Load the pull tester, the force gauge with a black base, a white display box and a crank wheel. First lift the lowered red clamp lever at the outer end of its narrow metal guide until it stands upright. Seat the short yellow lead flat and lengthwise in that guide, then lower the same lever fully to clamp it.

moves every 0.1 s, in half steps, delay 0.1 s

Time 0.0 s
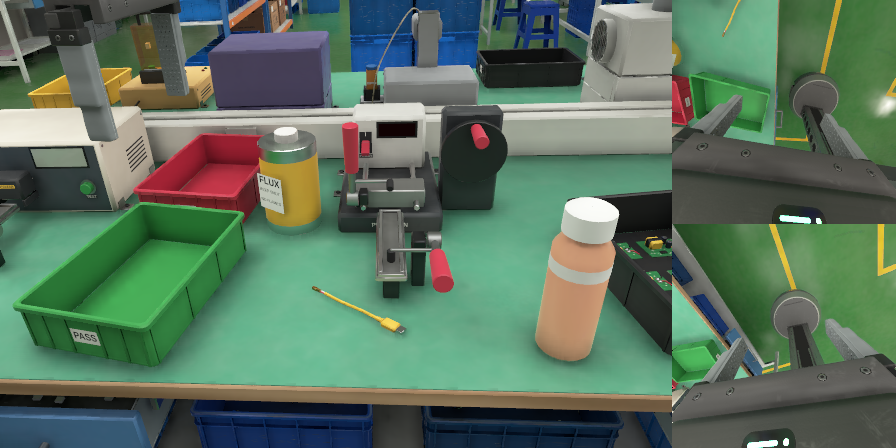C530 R446532270500600500476500403110e400441222 L458535365500600500476500403110e408455403

hold
R500504500 L500504500
R500512500e500512500 L500512500e500512500
R500526500e500528500 L500524500e499526498
R500538500e499540498 L500538500e499538498
R500546500e502544499 L500546500e501544502
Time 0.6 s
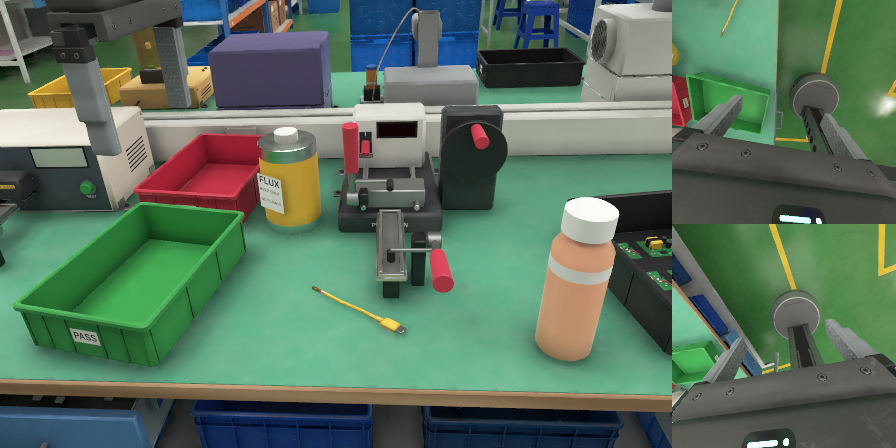C530 R446536270500600500476500403110e400444222 L458539365500600500476500403110e408458404

R499552498e504546499 L499552498e505548504
R499548498e503544500 L499548498e504546502
R500542500e500542500 L500542500e500542500
R500540500e498540501 L500540500e500540500
R500542500e500542500 L499542498e500542500
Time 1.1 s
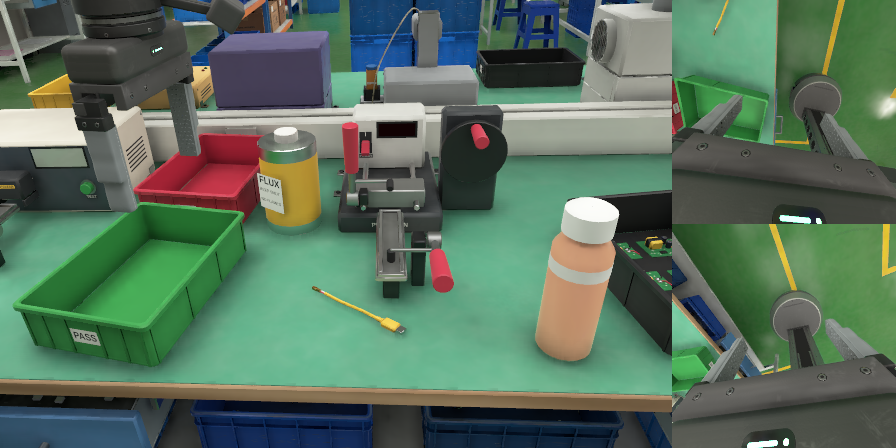C530 R446549270500600500476500403110e401456222 L458552365500600500476500403110e408470404

R500542500e500542500 L499542498e500542500
R500542500e500542500 L500540500e500542500
R500540500e500540500 L500540500e500542500
R499538498e497540500 L500538500e500540500
R499540498e497542500 L500540500e499542498
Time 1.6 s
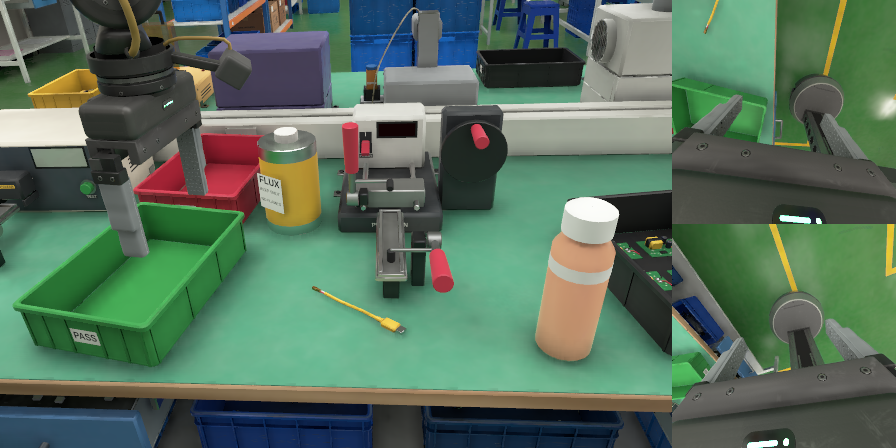C530 R446561270500600500476500403110e401469222 L458565365500600500476500403110e408484404

R500542500e500544500 L500542500e500542500
R500542500e500544500 L499542498e500542500
R500538500e497542500 L499538498e499540498
R500528500e493536500 L500528500e495534496
R500514500e494522499 L500514500e495520496
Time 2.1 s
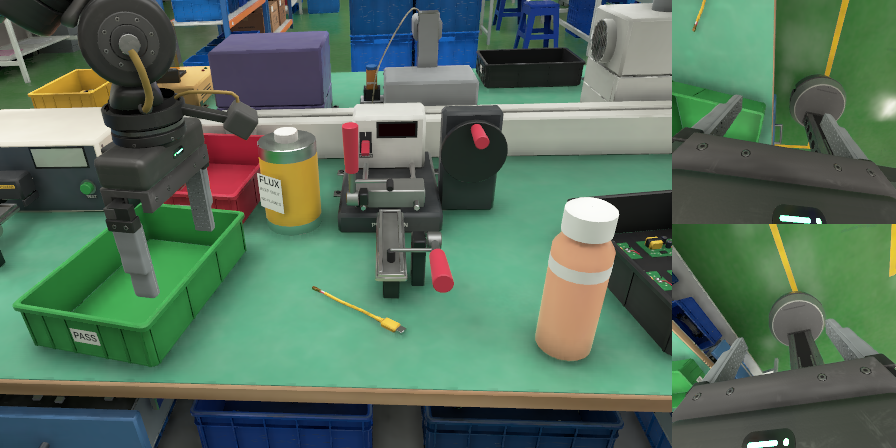C530 R446571270500600500476500403110e400479222 L458574365500600500476500403110e408493404

R499504498
hold
hold
hold
L500502500
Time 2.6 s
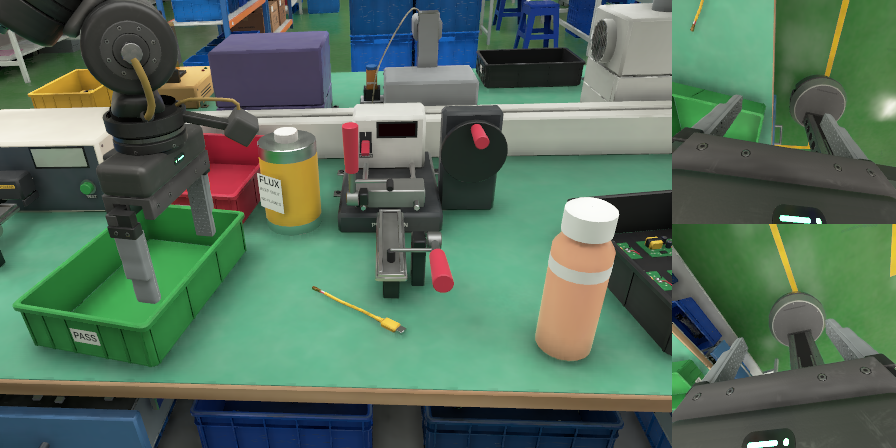C530 R446572270500600500476500403110e400481222 L458575365500600500476500403110e408495403

L504502502502502499460
L511504505504506499460
L525510511509512499460
L540516518513518498461
L552522524518524497500
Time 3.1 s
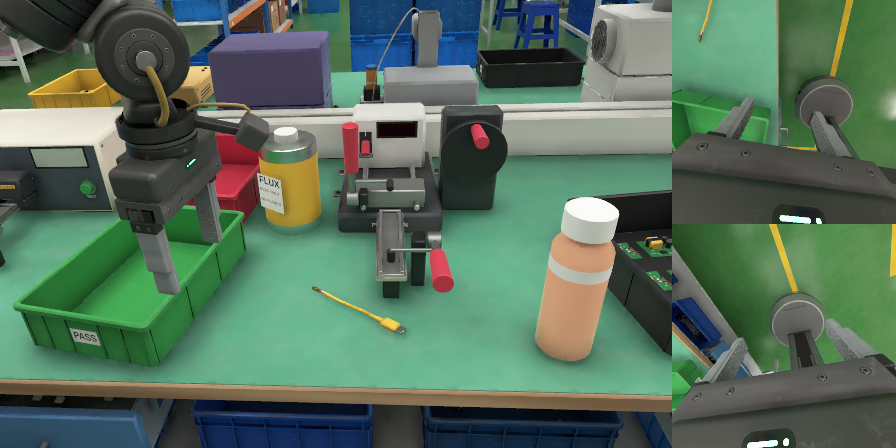C530 R446572270500600500476500403110e400481222 L462577367501600504470504405073e410494401

L560522528521528495500
L563522529521530492500
L563522529521530492500
L561522527520530490500e545520490
L561522527519530489500e543526498
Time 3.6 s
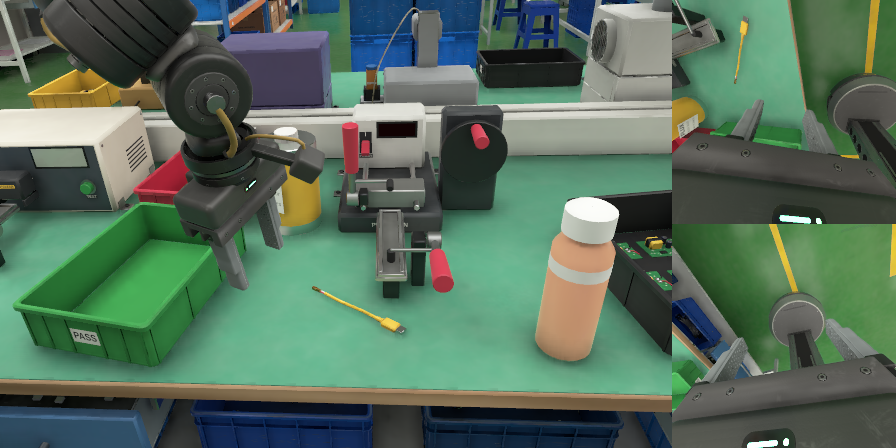C530 R446572270500600500476500403110e400481222 L478583375509597522448523418056e421493392

L563522526519530489500e536520496
L563520526518528487500
L563520526518530487500
L562518524517530486500e525530511
L562520524516528484500e525538524
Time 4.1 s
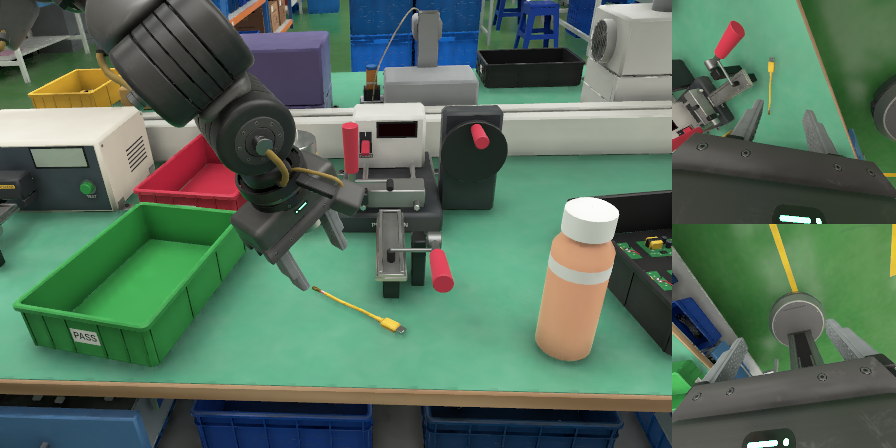C530 R446572270500600500476500403110e400481222 L495588382526591533431541440056e431498391

L565520525516528484500e519536523
L564520523514530482500
L564520523514530482500
L565520522513530481500
L565522522512530482500
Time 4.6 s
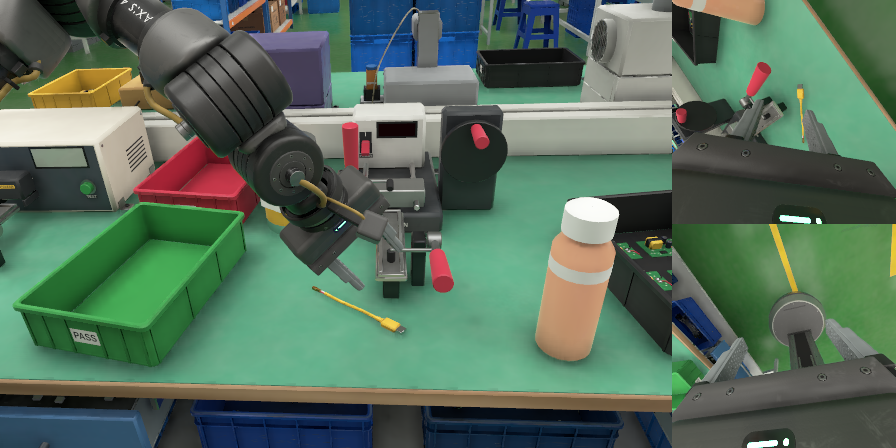C530 R446572270500600500476500403110e400481222 L512594388548581534426558467056e436508397

L565528522509530481500
L566534519507528483500
L562536517506524484500
L558538515505518486500
L545534512505514489500
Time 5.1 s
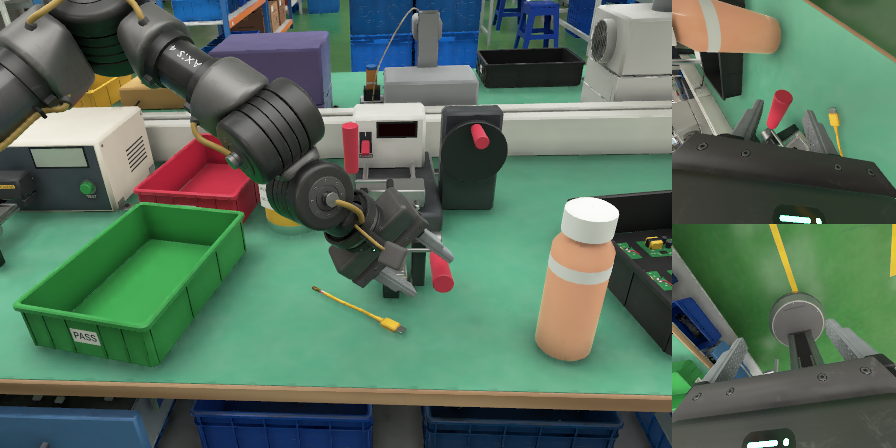C530 R446572270500600500476500403110e400481222 L530604394567569526430571491056e440522405

L532526507501510492500
L517514503499506496500
L506504501
hold
hold
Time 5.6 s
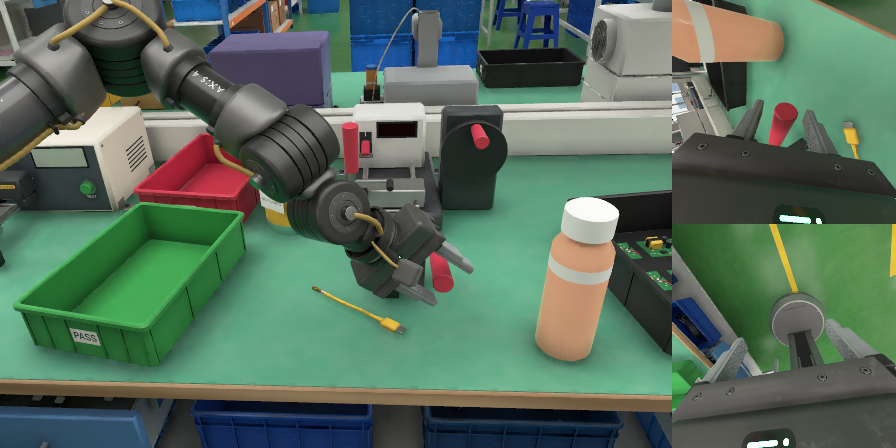C530 R446572270500600500476500403110e400481222 L535607395571567523432573495056e441526407

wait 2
L499500498502500499460
L499500498500500497460
L499500498499500498460
L499500498498500501460
L500500500500500500461
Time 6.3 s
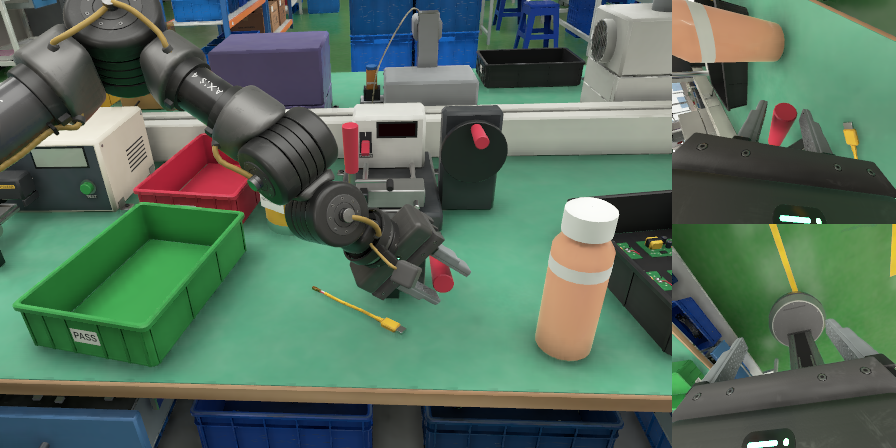C530 R446572270500600500476500403110e400481222 L535608395571566523433574495039e441527407

L499502498
hold
hold
L500494500496498501500
L498486501490496503500
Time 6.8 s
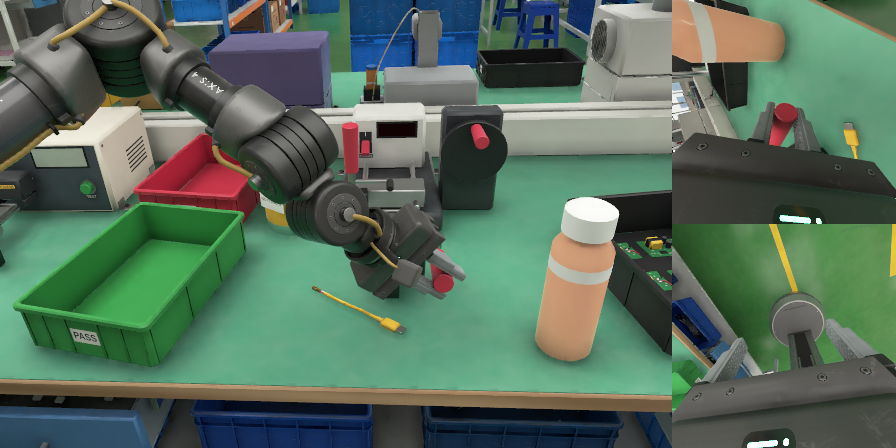C530 R446572270500600500476500403110e400481222 L535607395571566523433574495026e441526407

L499472506481492504500
L499456508476488505500
L501440514469486505500
L501434519465482503500
L503434528468482503500
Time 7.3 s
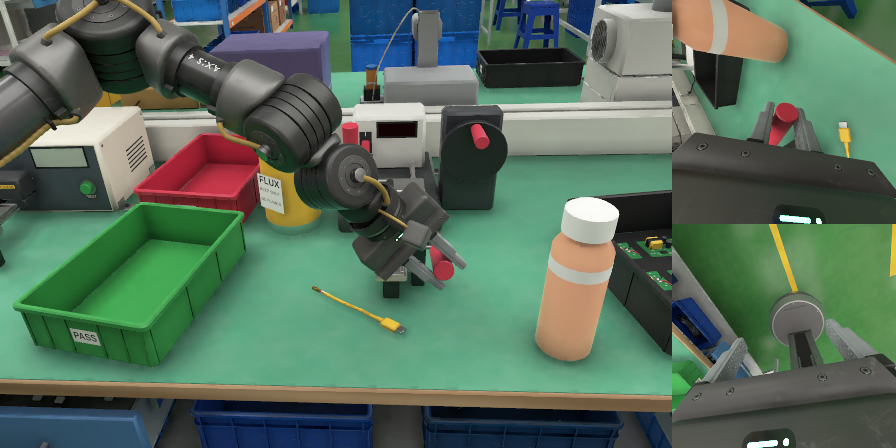C530 R447572270500600500476500403110e399482222 L535602396565575513429566477027e437526409

L502446530467482506500
L503464528470486509500
L504468529470488509500
R500500500 L503468535468488511500
L505472538469488512500
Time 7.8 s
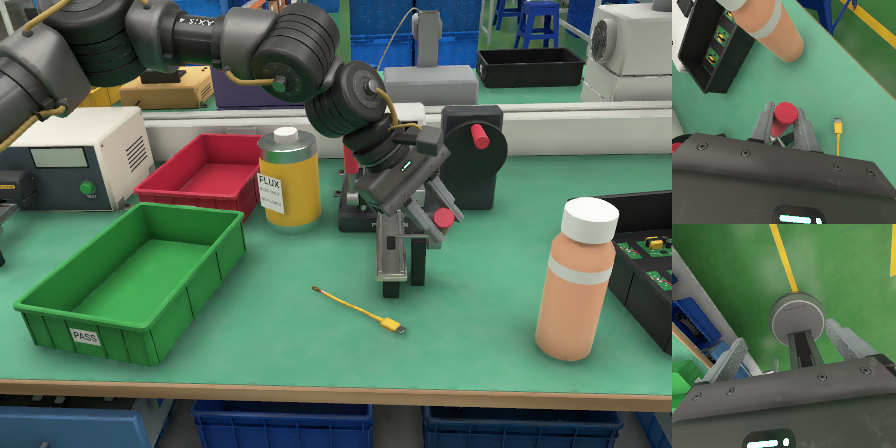C530 R446572270500600500476500403110e400481222 L535590403558582497428549451027e433525412

L505476541469488515500
L505480541471490514500
L506484543469490515500
L505488545469490515500
L507494544472492515500
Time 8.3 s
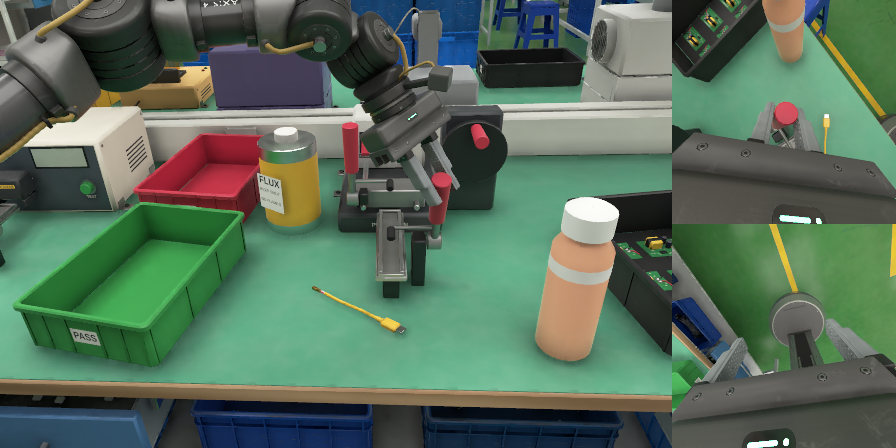C530 R446572270500600500476500403110e400482222 L535583413547585475427522436027e438525408

L508498541473494514500
L508500531478494511500
L507504520489496508500
L506504508496496505500
hold
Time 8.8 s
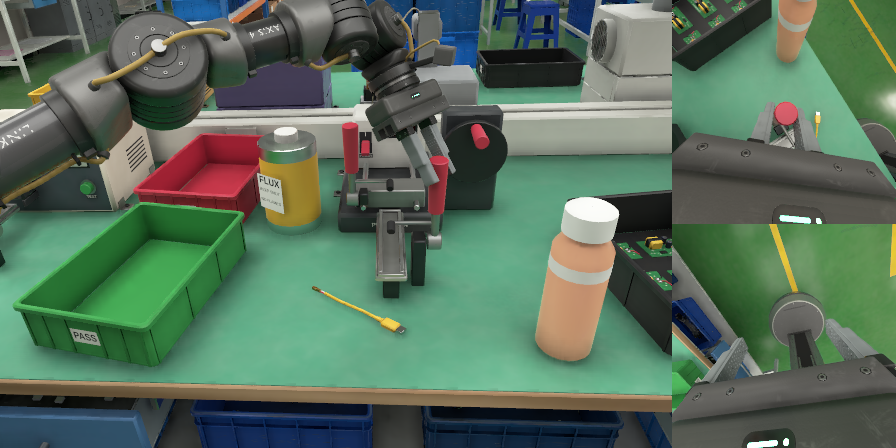C530 R446572270500600500476500403110e400481222 L535581421540582459427502432027e452535400

L506506501
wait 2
L503504500500498500500e494492505
L500502500500500500525e485486511
Le489490508
hold
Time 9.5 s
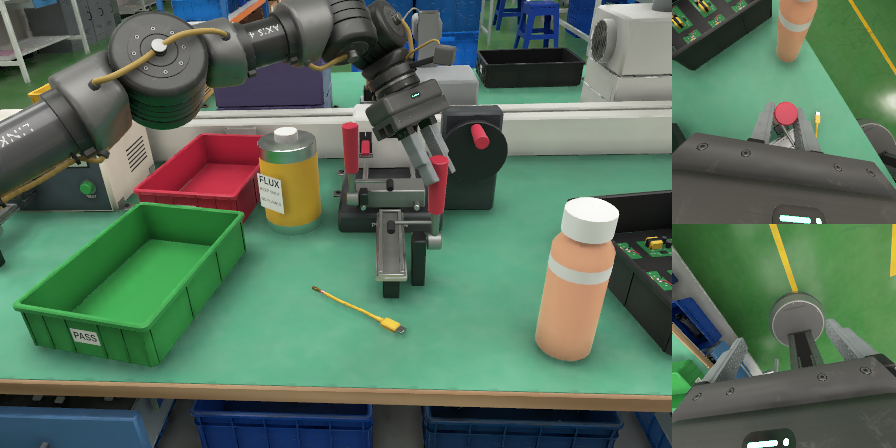C530 R446572270500600500476500403110e400481222 L535581421540582459427502432030e451535401

L499498498
L499496498
L495488504503498500500
L489480513505498504500
L479462522509498509500
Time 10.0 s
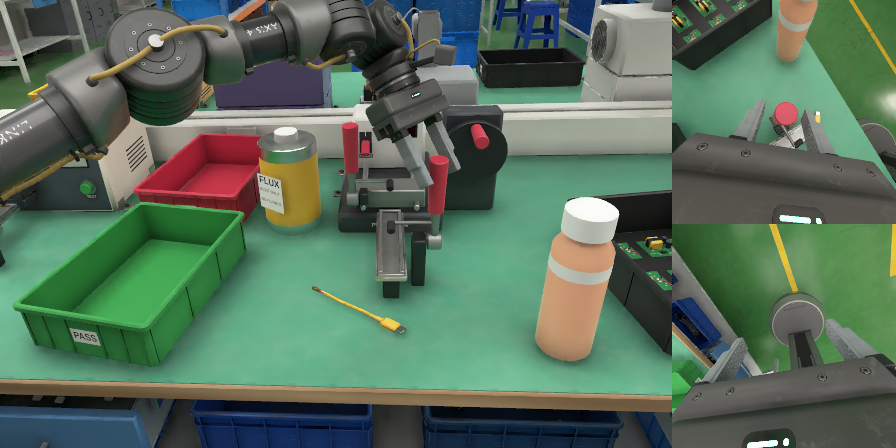C530 R446572270500600500476500403110e400481222 L535581422540582460427502431051e451533401

L472448530512498513493
L466450522515498514500e500470483
L465468506516496516500e487450485
L462492481513496515500
L458518459513496515500
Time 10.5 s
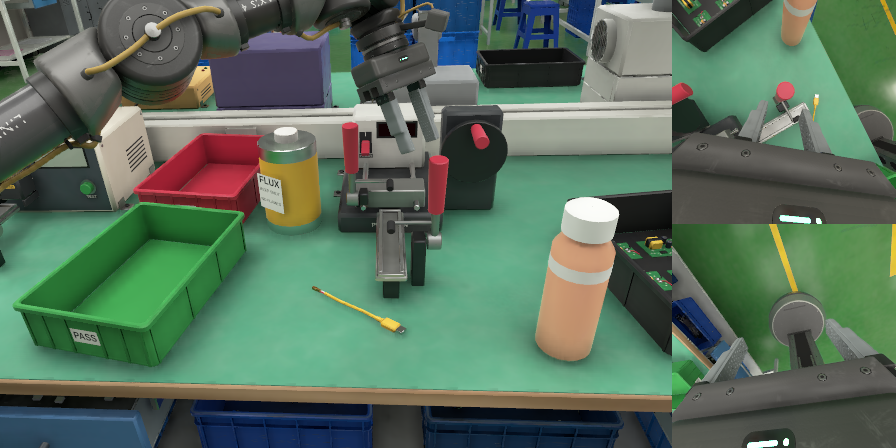C530 R446572270500600500476500403110e400481222 L527570427531590470429502430044e450526397

L453538438516496516500
L450548427518496519500
L449558423518498522500
L457564427517498520500
L473578435518496522500
